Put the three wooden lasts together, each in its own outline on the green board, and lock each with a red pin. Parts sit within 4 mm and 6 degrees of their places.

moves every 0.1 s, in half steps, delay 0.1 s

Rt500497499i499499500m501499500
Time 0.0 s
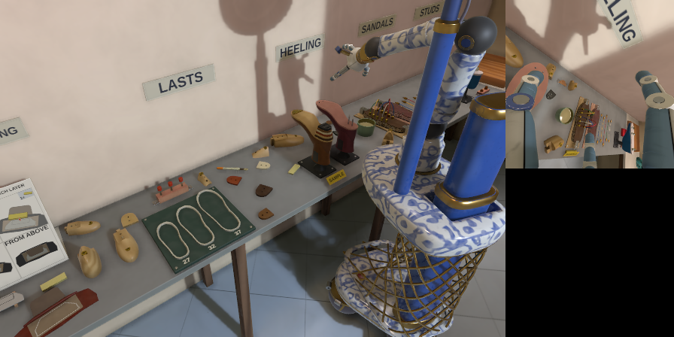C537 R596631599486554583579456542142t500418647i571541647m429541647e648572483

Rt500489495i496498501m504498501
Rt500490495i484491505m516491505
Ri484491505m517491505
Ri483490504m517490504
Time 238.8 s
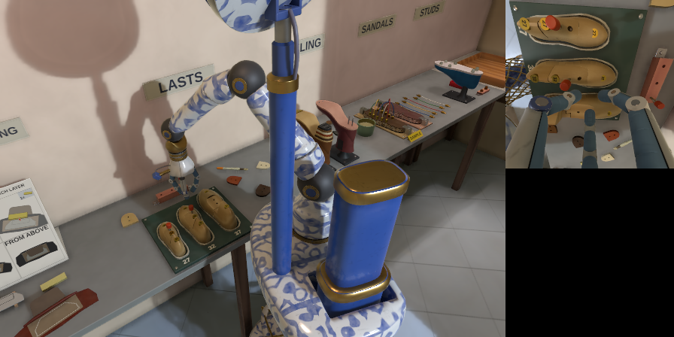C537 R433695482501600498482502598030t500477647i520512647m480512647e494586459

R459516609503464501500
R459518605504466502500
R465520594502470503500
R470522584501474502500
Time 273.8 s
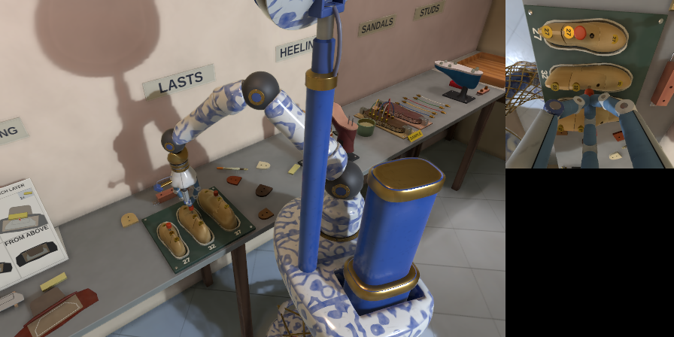C537 R438697468503600502485499599000t500492646i507504645m494504645e503591453

R502510499
R500508500
R500510500
R502512499
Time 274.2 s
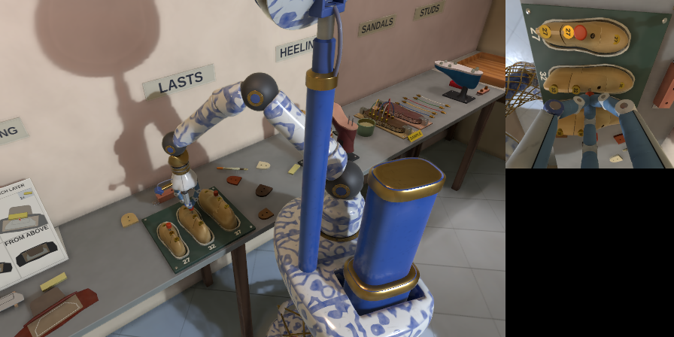C537 R438699468502600502485499599000t500492646i507503645m494503645e502591453

R502516499
R503516501
R504516500
R504516500
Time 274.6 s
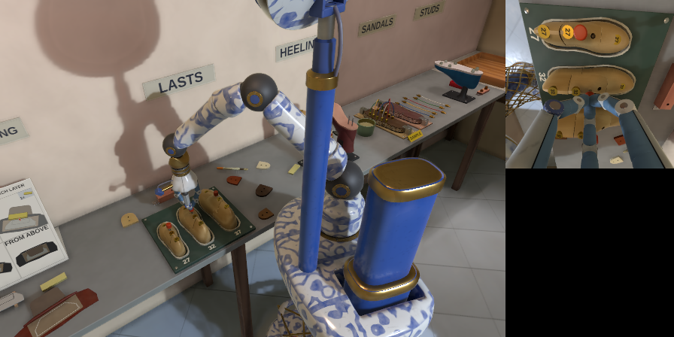C537 R438700468502600502485498599000t500492646i507503644m495503645e502592453

R502518499
hold
hold
hold
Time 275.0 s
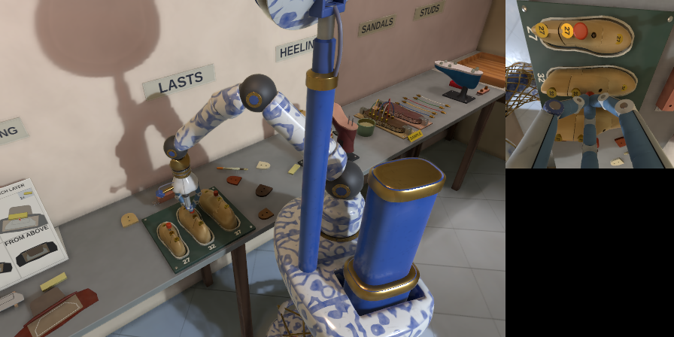C537 R438702468502600502485498599000t500492646i506503644m495503645e501592453

R503508498
R505510497
hold
R505510497
R504510495
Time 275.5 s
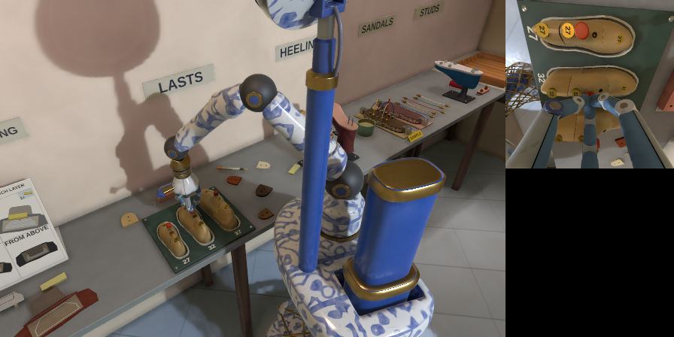C537 R438702467502600502485498599000t500492646i507503644m495503645e502592453

R502512496
R502514499
R502518499m506498497
R502522499m506498497
R502524499
R502524499i495498498
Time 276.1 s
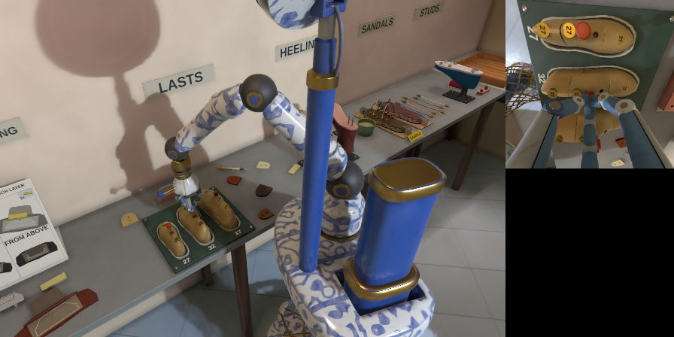C537 R439703467501600502485498599000t500492646i506503643m495503644e501592453

hold
Rm504499499
hold
R502522499
R502510499i497499499
R502498499
R499486498
R493476492
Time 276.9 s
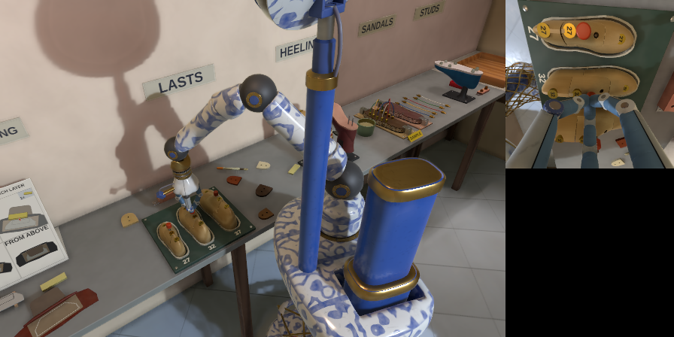C537 R439702467502600502485498599000t500492646i507503644m494504645e502592452

R485478486
hold
R496498498
hold
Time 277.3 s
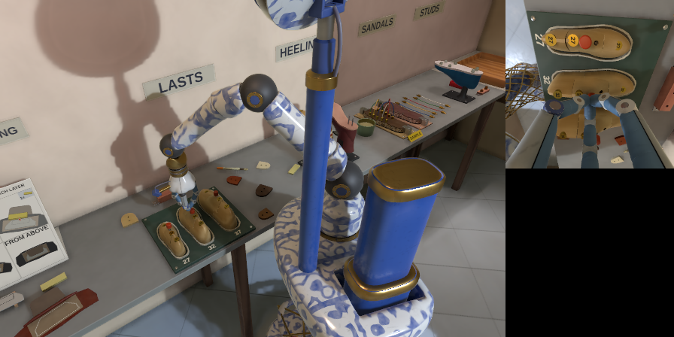C537 R437699465502600502485499599000t500492646i507504644m494504645e502591451

R495498496
R482492485501500502500
R468490472
R453492458
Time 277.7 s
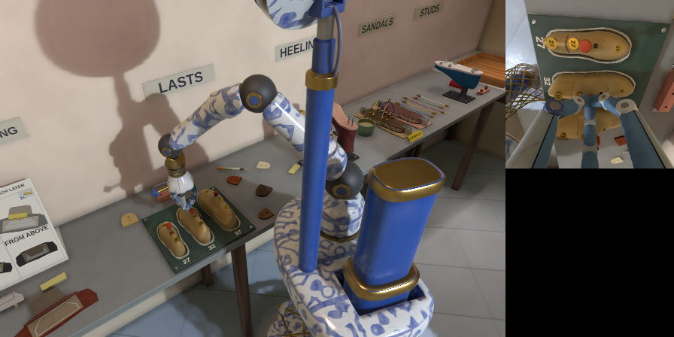C537 R435698464502600502485498599000t500492646i507504644m494504645e501592451

R445498449
R450504453
R460508463
R474514476
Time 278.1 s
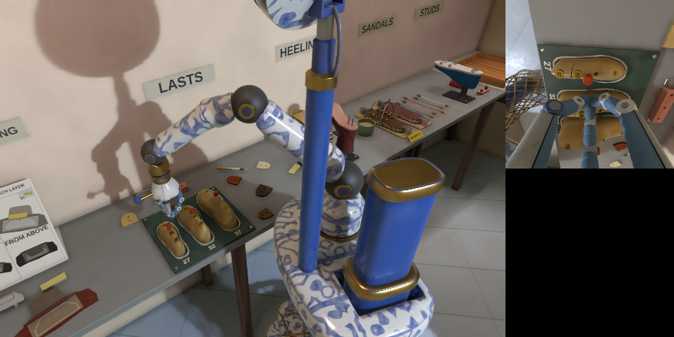C537 R424697454502600502485498599000t500492646i507504644m494504645e495598446

R486518487
R495516496
R500512500
R502510499
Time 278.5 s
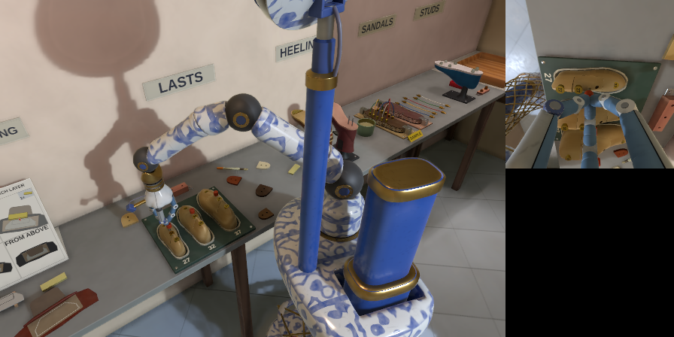C537 R420701450502600502485498599000t500492646i507504644m494504645e492601445

R502510499
R503508498
R503508498
R503512498
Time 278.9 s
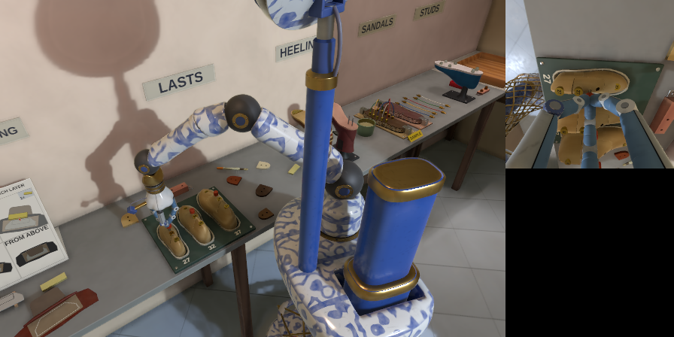C537 R421702450502600502485498599000t500492646i507504644m495504644e491602445

R505514497
R505516497
R505516497
R505518497i496498499
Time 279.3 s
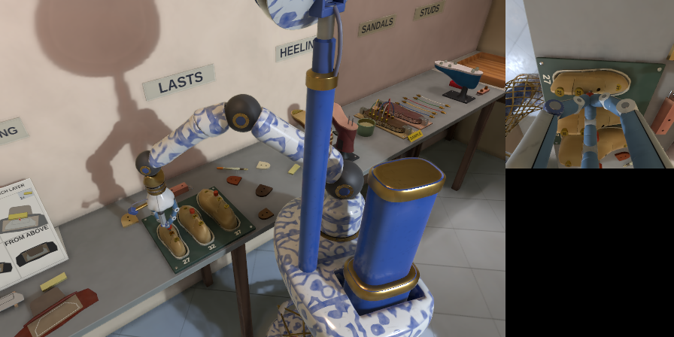C537 R421703450501600502485498599000t500492646i508504644m495504644e491602445

R505518497m504498499
R505516497
R503518498
R503518498
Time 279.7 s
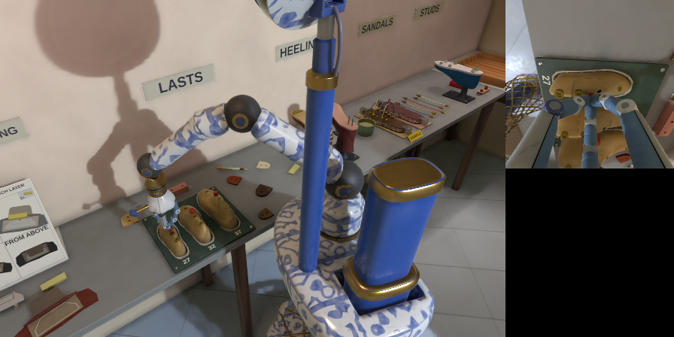C537 R421705450501600502485498599000t500493646i508504644m495504644e491602444

R503522498
R503526498
R503528498i497499499m503499499
hold
hold
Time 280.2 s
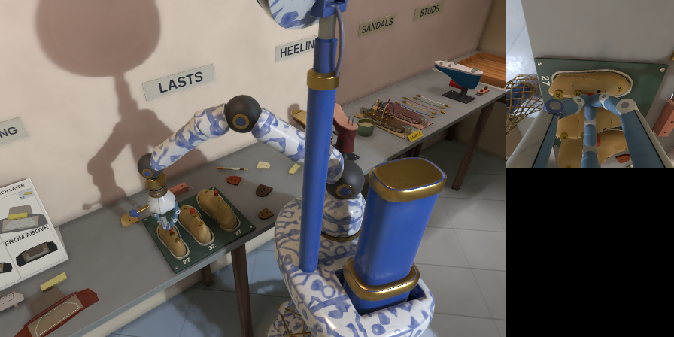C537 R421705450500600503485497599000t500492646i508503644m495504644e491602444

R503502498
R502482499m502499500
R500474500
R502474499
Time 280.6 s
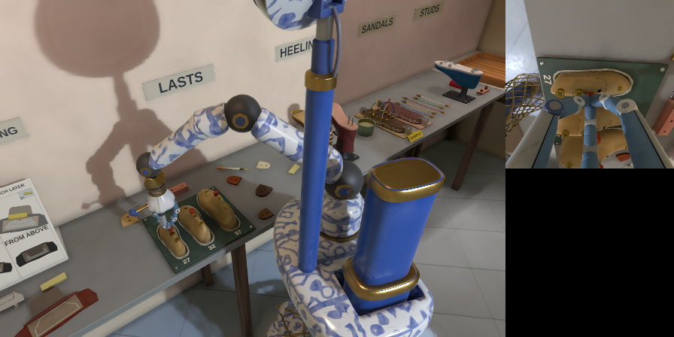C537 R421703449501600502485498599000t500493646i508504645m494505645e491602444

R500486500
hold
hold
R500500500501500502500
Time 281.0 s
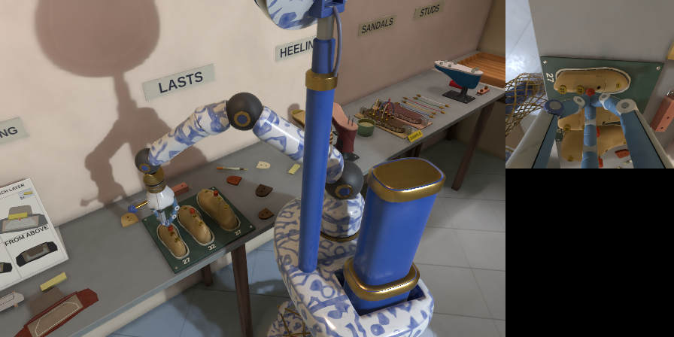C537 R422701449502600502485498599000t500493646i508504645m494505645e492600444

R498500501502500503500
hold
hold
R502484499t500494501i504502502m494502502
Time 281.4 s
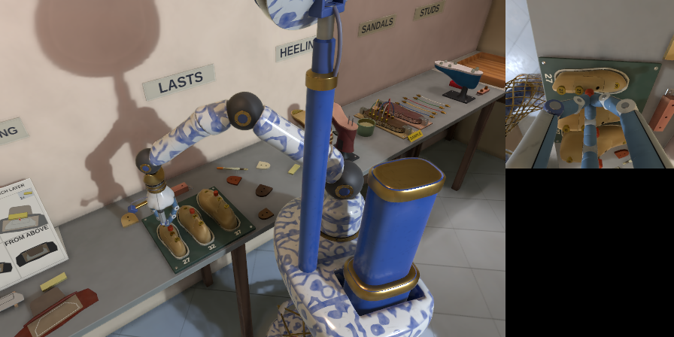C537 R421701450500600503485497599000t500493646i508504645m494505645e493600444

R502464499t500489501i509505502m490505502
R507448492t500485501i513508502m485507502
R512440481t500482500i516509501m484509501
R528440461t500482500i516510500m483509500
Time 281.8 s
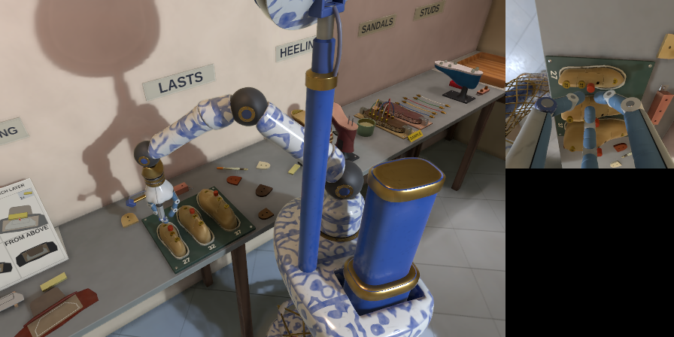C537 R422692448500600503485497599022t500480647i517509647m484509647e495597443

R543442443t500481500i517510500m483510500
R552450430t500482500i517510500m483510500
R555458424t500482500i517510500m483510500
R553466428t500482500i517510500m483510500
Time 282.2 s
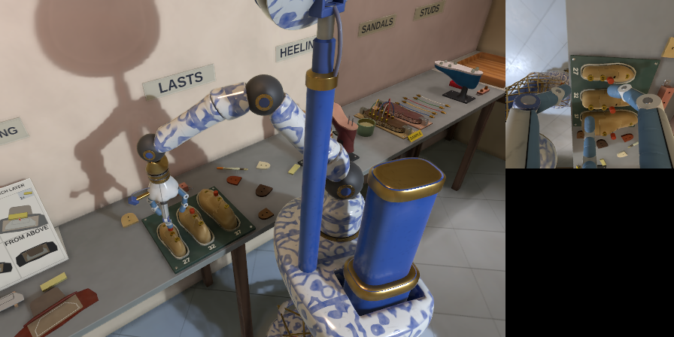C537 R432681435500600503485497599068t500457647i536521647m464521647e505587438

R548474435t500482500i517510500m483510500
R540480445t500482500i516510500m484510500
R533482453t500483499i516509499m484509499
R526486464t500484500i516509499m484509499
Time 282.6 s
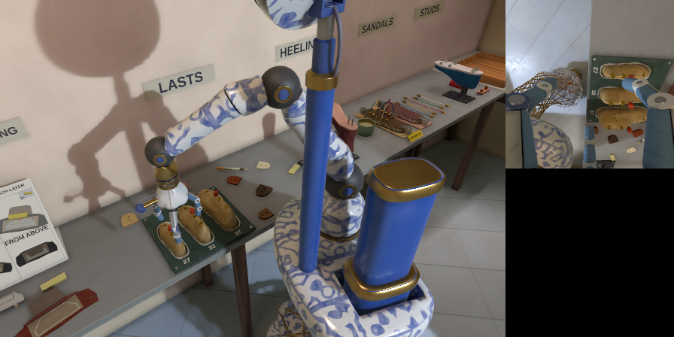C537 R442675421500600503485497599119t500432647i558534647m442534647e515579432

R520490475t500489500i513507499m487507499
R509496488t500493501
R502498496t500494499
Rt500496499
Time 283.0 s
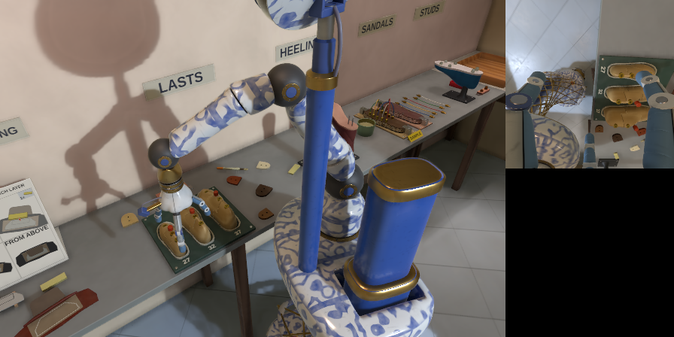C537 R445673417500600503485497599142t500420647i571541646m429541646e517578431

Rt500499499
hold
hold
hold
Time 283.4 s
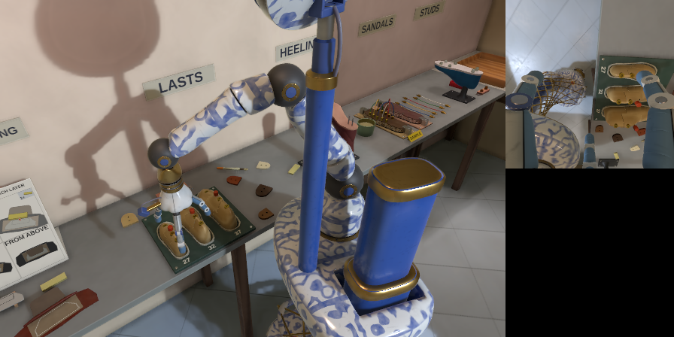C537 R445673417500600503485497599142t500418646i571541646m429541646e517578431

hold
hold
hold
hold
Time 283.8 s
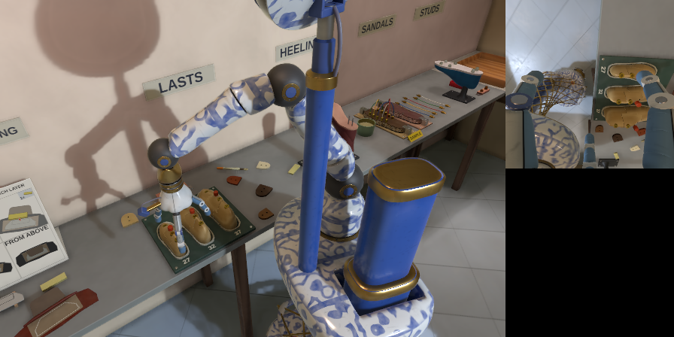C537 R445673417500600503485497599142t500418646i571541646m429541646e517578431

hold
hold
hold
hold
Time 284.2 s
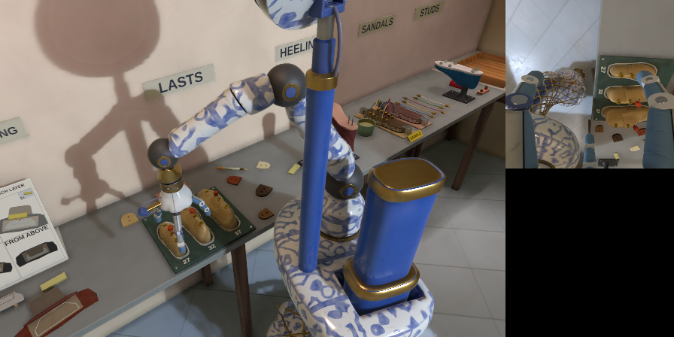C537 R445673417500600503485497599142t500418646i571541646m429541646e517578431

done
